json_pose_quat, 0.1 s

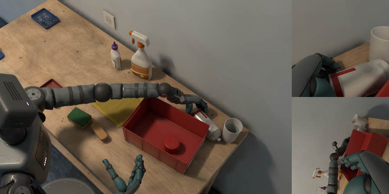R 409 -102 303, -21 97 14, 88 25 -40, 96, tips 15 -12 123, 21 106 124, 4 106 125, -13 107 122, -28 104 102. L 729 209 35, 31 -45 -84, -86 -52 -4, 59, tips 15 -8 125, 21 -82 125, 4 -81 125, -13 -79 121, -28 -85 109. Camera 463 -510 1227, 3 58 -82, 100 -5 0
{"right": {"position": [0.409, -0.102, 0.303], "rotation": [0.671, -0.508, -0.416, -0.344], "gripper": 0.096, "thumb": [0.015, -0.012, 0.123], "index": [0.021, 0.106, 0.124], "middle": [0.004, 0.106, 0.125], "ring": [-0.013, 0.107, 0.122], "little": [-0.028, 0.104, 0.102]}, "left": {"position": [0.729, 0.209, 0.035], "rotation": [0.124, 0.833, -0.476, 0.254], "gripper": 0.059, "thumb": [0.015, -0.008, 0.125], "index": [0.021, -0.082, 0.125], "middle": [0.004, -0.081, 0.125], "ring": [-0.013, -0.079, 0.121], "little": [-0.028, -0.085, 0.109]}}

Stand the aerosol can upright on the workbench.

{"right": {"rotation": [0.671, -0.508, -0.417, -0.344]}, "left": {"position": [0.729, 0.209, 0.036], "gripper": 0.044, "thumb": [0.018, -0.047, 0.116], "index": [0.020, -0.062, 0.122], "middle": [0.005, -0.068, 0.122], "ring": [-0.012, -0.073, 0.121], "little": [-0.028, -0.084, 0.109]}}
